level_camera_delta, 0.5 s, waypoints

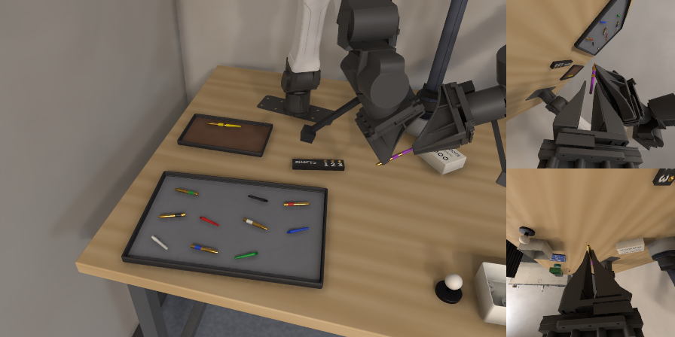R 228 482 601, 55 83 -4, -11 12 99, 5. L 293 466 608, -92 39 7, -37 -78 -50, 16. Camera 1398, 0 64 77, 100 0 0

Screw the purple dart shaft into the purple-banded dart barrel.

R501500500500500500495 L500499505606439512499
